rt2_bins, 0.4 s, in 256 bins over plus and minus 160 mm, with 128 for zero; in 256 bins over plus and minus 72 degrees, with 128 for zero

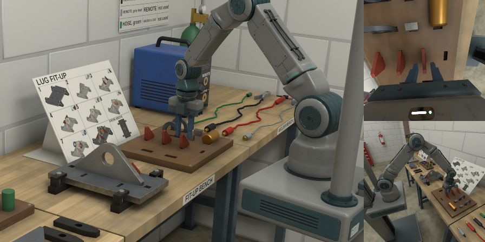R 577 -102 898, 0 0 -100, -99 -15 0, 32. Base. Camera -546 1505 1524, 55 -78 -29, -80 -59 6

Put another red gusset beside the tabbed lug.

0 128 128 112 128 128 128 180 128 128 128
